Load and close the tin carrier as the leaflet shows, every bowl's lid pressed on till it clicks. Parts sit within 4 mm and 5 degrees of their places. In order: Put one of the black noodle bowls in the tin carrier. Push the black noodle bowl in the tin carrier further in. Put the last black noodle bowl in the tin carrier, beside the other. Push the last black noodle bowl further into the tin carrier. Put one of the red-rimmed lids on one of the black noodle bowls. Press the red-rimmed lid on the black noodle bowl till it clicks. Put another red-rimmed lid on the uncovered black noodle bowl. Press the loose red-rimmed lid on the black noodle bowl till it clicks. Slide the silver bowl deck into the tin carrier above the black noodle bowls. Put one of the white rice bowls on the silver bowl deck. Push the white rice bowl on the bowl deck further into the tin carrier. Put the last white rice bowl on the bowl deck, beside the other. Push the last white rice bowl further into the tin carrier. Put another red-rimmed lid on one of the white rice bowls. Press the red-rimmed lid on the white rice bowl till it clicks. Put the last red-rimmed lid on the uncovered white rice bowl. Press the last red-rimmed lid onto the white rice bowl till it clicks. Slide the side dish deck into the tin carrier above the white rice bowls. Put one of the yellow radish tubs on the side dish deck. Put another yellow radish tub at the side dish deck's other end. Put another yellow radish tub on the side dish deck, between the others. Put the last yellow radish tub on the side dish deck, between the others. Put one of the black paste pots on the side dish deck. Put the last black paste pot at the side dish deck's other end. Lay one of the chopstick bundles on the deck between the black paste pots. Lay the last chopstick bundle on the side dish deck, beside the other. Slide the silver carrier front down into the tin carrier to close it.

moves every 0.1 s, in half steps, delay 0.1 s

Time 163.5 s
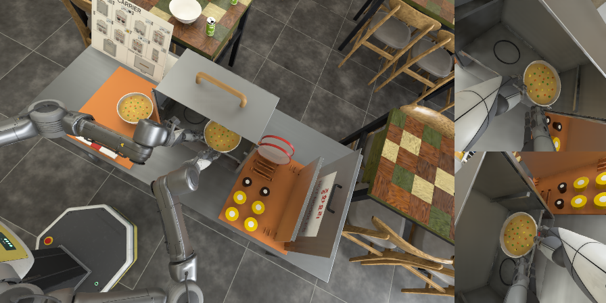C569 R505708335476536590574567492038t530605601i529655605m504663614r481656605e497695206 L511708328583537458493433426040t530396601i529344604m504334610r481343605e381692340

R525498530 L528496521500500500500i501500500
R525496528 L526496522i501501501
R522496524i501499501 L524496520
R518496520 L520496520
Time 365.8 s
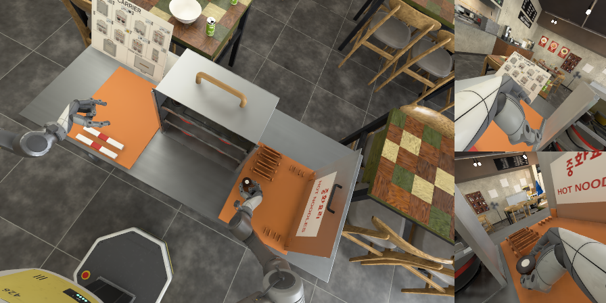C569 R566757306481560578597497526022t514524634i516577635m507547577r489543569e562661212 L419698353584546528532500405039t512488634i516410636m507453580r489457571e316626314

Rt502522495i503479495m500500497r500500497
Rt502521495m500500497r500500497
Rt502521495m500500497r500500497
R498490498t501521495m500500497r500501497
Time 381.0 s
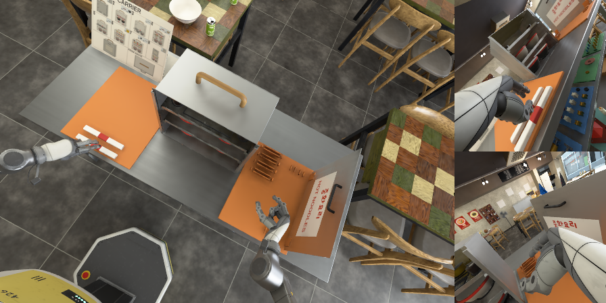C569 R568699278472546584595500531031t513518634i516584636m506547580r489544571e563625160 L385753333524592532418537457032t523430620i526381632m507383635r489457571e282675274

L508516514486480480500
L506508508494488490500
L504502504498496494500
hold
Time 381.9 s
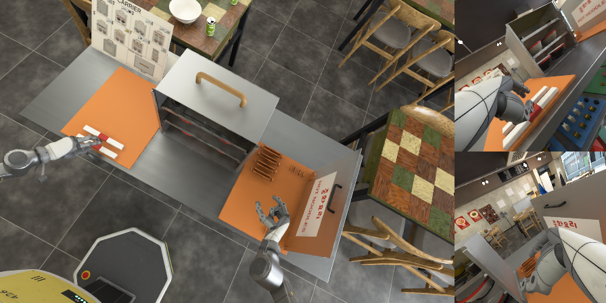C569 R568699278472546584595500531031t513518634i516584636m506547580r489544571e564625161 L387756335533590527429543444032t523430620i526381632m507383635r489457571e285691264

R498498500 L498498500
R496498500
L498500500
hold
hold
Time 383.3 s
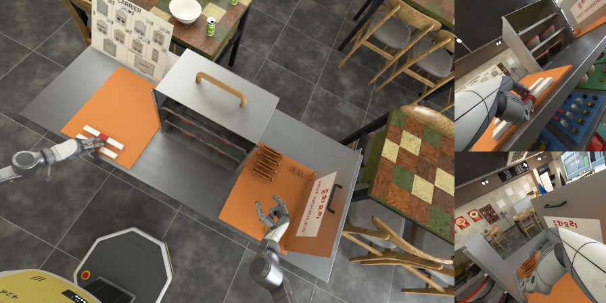C569 R568699278472546584595500531031t513518634i516584636m506547580r489544571e564625161 L387766337533590527429543444032t523430620i526381632m507383635r489457571e289702259

L498500498
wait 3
Lm500508501
hold
Lm500508501
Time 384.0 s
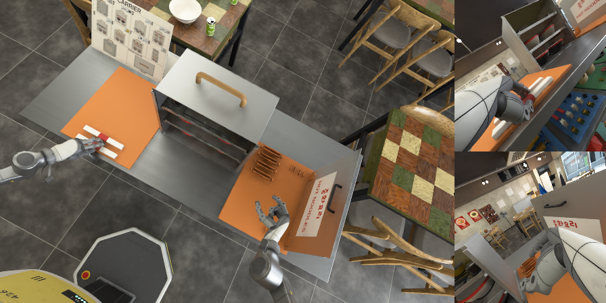C569 R568699278472546584595500531031t513518634i516584636m506547580r489544571e564625161 L387766337533590527429543444030t523430620i526381632m507388636r489457571e289702259

Lm500508501
Lm500508500
Lm500508500
Lm500508500
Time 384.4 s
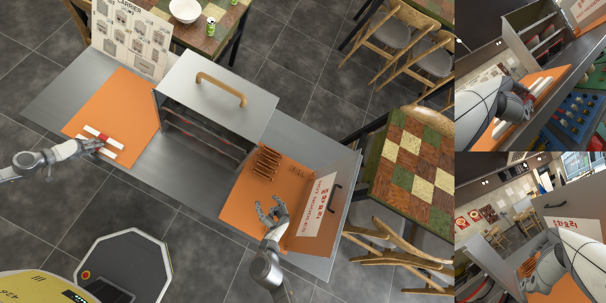C569 R568699278472546584595500531031t513518634i516584636m506547580r489544571e564625161 L387766337533590527429543444025t523430620i526381632m507398636r489457571e289702259

Lm500508500
Lt500498498m500508500
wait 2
Lt501497497
L498496498t501495497
L498484500
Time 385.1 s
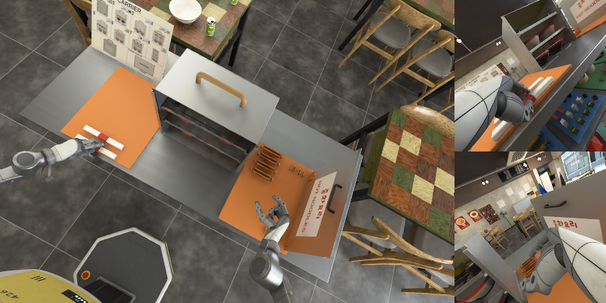C569 R568699278472546584595500531031t513518634i516584636m506547580r489544571e564625161 L387766337533590527429543444024t523431620i526381632m507400637r489457571e289702259

L500468500
L506450498
L518440496
L544436495e498418588
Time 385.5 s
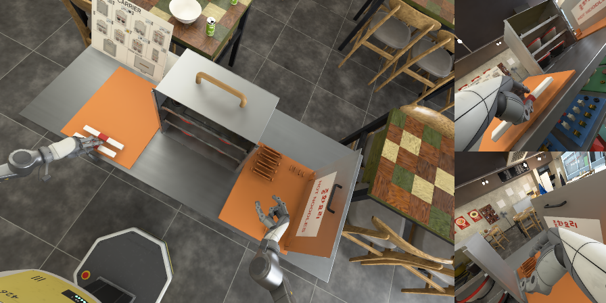C569 R568699278472546584595500531031t513518634i516584636m506547580r489544571e564625161 L387759337533590527429543444024t523431620i526381632m506400637r489457571e287696263

L568442491e518422606
L586444490e536438605
L594448488498500500500e550462595
L596448486e558480585
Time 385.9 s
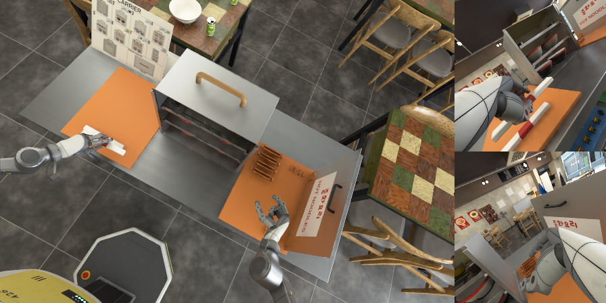C569 R568699278472546584595500531031t513518634i516584636m506547580r489544571e564625161 L402747336533590527429543443023t523430620i526381632m506400637r489457571e289681282

L598448484
L598448484500500502500
L600448486
L600448486
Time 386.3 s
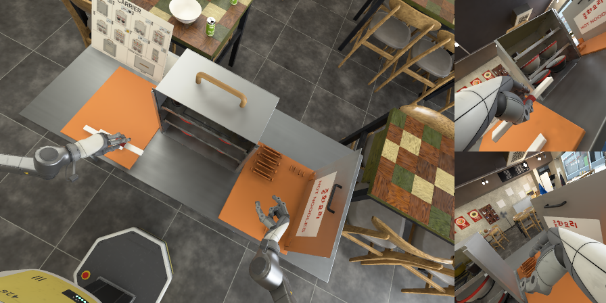C569 R568699278472546584595500531031t513518634i516584636m506547580r489544571e564625161 L423737333532591526429542443023t523430620i526381632m506400637r489457571e302679298

L600448486e587506562
L598448486
L598446488500500500500
L598448486498500500500
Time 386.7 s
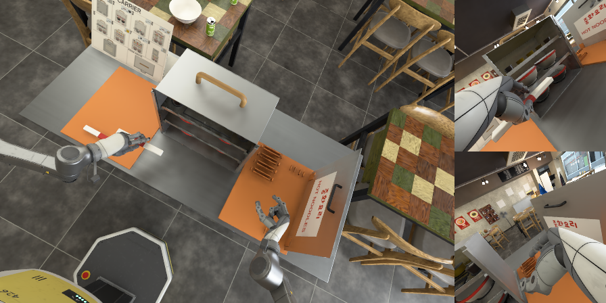C569 R568699278472546584595500531031t513518634i516584636m506547580r489544571e564625161 L444727331532591526429541443023t523430620i526381632m506400637r489457571e319681311

L598448486e605496546
L598448488e609490542
L598446488e609486536
L598446486
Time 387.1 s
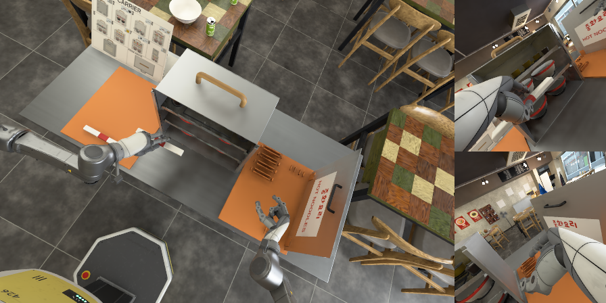C569 R568699278472546584595500531031t513518634i516584636m506547580r489544571e564625161 L465717329532591525429540442023t523430620i526381632m506400637r489457571e341681320

L596448486500500500500
L596448488e608478516
L590450488e602476510
L570460491e580480505
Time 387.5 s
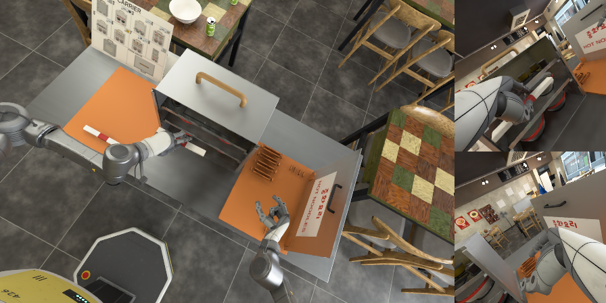C569 R568699278472546584595500531031t513518634i516584636m506547580r489544571e564625161 L486706327531592525429540442023t523430620i526381632m506400637r489457571e363677325

L548472491e554486501
L524482496
L508490498
hold
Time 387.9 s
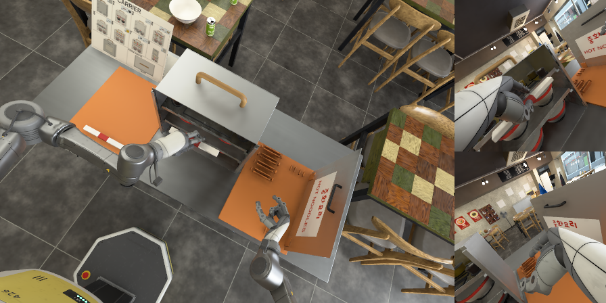C569 R568699278472546584595500531031t513518634i516584636m506547580r489544571e564625161 L495702326531592525429540442023t523430620i526381632m506400637r489457571e376674326

L498498500
hold
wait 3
L494498498
hold
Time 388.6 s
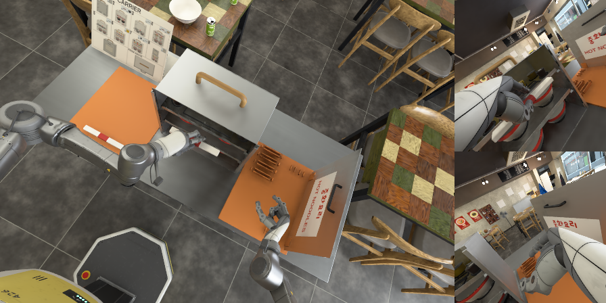C569 R568699278472546584595500531031t513518634i516584636m506547580r489544571e564625161 L495702326532592525429540442023t523430620i526381632m506400637r489457571e376674326

L494498498
hold
hold
hold
L504498514
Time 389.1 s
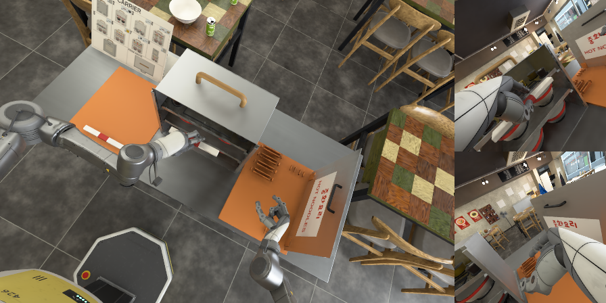C569 R568699278472546584595500531031t513518634i516584636m506547580r489544571e564625161 L495702326532591525429540442023t523430620i526381632m506400637r489457571e376674326

L515498532502502498500
L525498550
L529500561504502498500e514490502
L531500565506502496500e518490502
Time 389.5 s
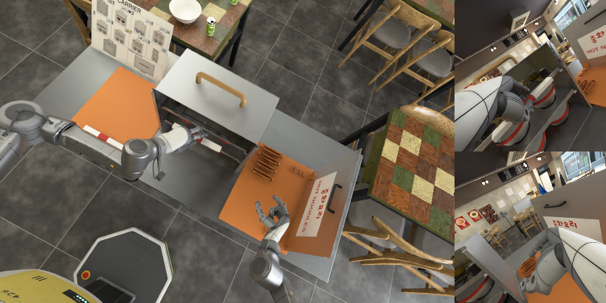C569 R568699278472546584595500531031t513518634i516584636m506547580r489544571e564625161 L498702332532591525429541443023t523430620i526381632m506400637r489457571e377673326

L531500563
L527500556502502498500
L523500550502502498500
L519502544
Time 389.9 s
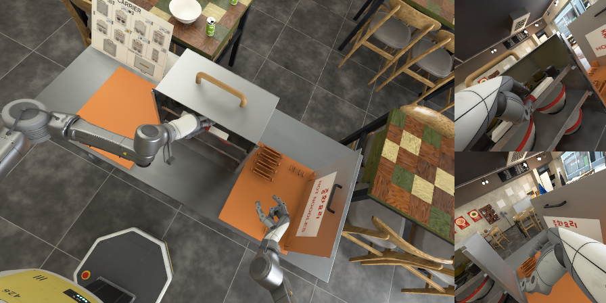C569 R568699278472546584595500531031t513518634i516584636m506547580r489544571e563625160 L505703345533590527428543445023t523430620i526381632m506400637r489457571e381671326

L517502540
L515502534
L513502530
L511502528
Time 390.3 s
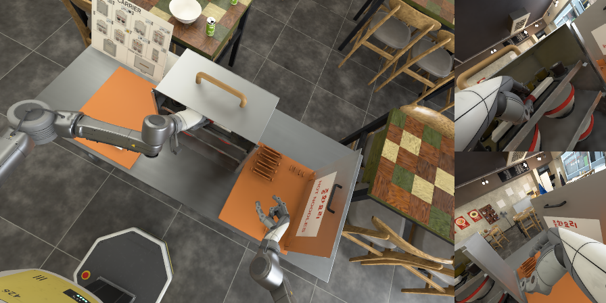C569 R568699278472546584595500531031t513518634i516584636m506547580r489544571e563625160 L509704354534590527428543445023t523430620i526381632m506400637r489457571e384671326

L510502526e520494498
L506504518
L502502510
L500502504
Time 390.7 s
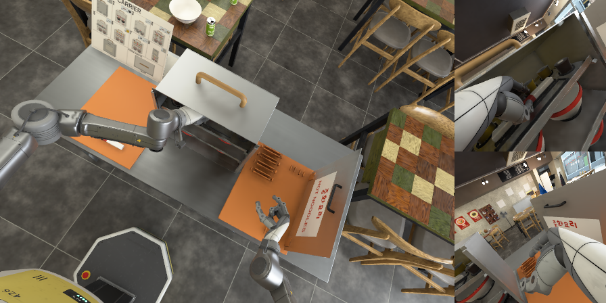C569 R568699278472546584595500531031t513518634i516584636m506547580r489544571e563625160 L512705359534590527428544445023t523430620i526381632m506400637r489457571e387670325

hold
hold
L496498498t500501501
Lt500501500m500493500
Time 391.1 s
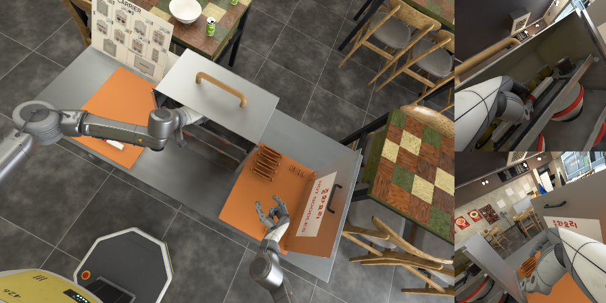C569 R568699278472546584595500531031t513518634i516584636m506547580r489544571e563625160 L512705360534590527428544446023t523430620i526381632m506400637r489457571e387671325

Lt500500499m500492500
Lm499492500
Lm500492499
Lt500500501m500492499
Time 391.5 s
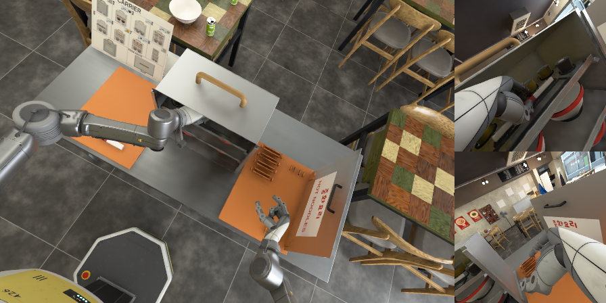C569 R568699278472546584595500531031t513518634i516584636m506547580r489544571e563625160 L512705360534590527428544445027t523430619i526381632m506393637r489457571e387671325

Lm501492499
hold
Lm500498499
hold
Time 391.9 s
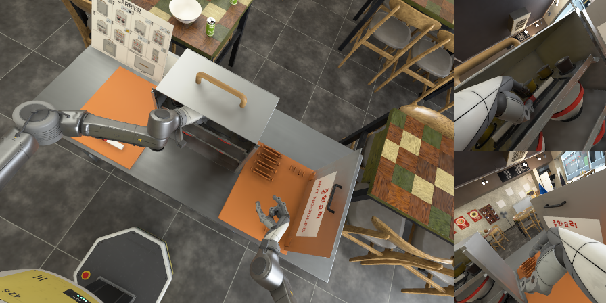C569 R568699278472546584595500531031t513518634i516584636m506547580r489544571e563625160 L512705360534590527428544446032t523430620i526381632m506383635r489457571e387671325

hold
L496496498506500498500
L496494496510500494500
L492492490514500492500
L488492482516500492500
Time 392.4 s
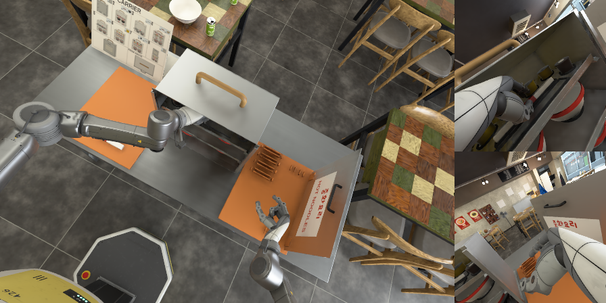C569 R568699278472546584595500531031t513518634i516584636m506547580r489544571e563625160 L512705360536588531429547447032t523430620i526381632m506383635r489457571e387672325

L483492470514500492500
L477494458510500494500
L469494445e478516498
L465496435502500500500e476508500
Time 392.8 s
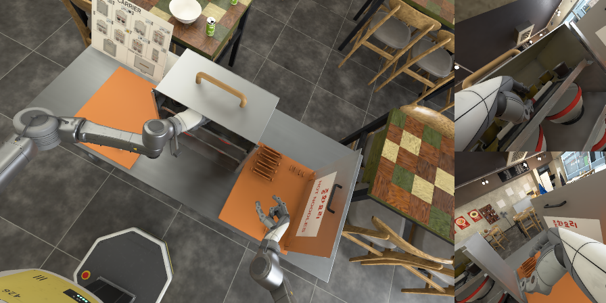C569 R568699278472546584595500531031t513518634i516584636m506547580r489544571e563625160 L509703354540583539432555452032t523430620i526381632m506383635r489457571e383679323

L461496425e476512498
L457498419e476516496
L457496419e480516496
L461498425e486514496
